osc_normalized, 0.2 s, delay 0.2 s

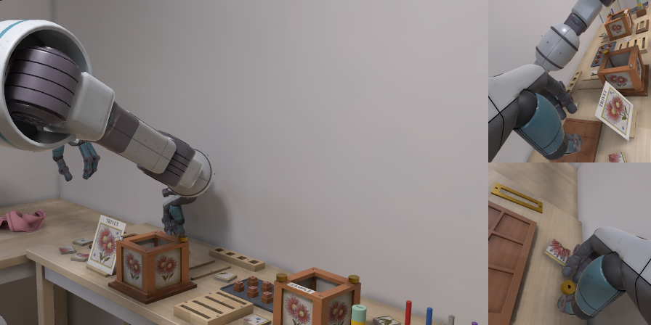R 881 119 22, 7 -2 -100, 50 87 2, 33, tips 21 31 153, 34 85 155, 9 85 155. L 568 255 266, 7 -16 -99, -41 89 -17, 36, tips 22 -30 153, 34 -87 155, 9 -86 154. Base. Camera -804 -1088 652, 86 48 -18, 49 -87 2

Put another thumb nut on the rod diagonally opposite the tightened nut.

[0.004, -0.002, 0.008, 0.000, 0.000, 0.000, 0.64, -0.001, 0.040, 0.000, 0.000, -0.039, 0.000, 0.000, -0.042, 0.000, 0.000, 0.000, 0.000, 0.000, 0.000, 0.000, 0.39, 0.000, 0.000, 0.000, 0.000, 0.000, 0.000, 0.000, 0.000, 0.000, 0.000, 0.000, 0.000]
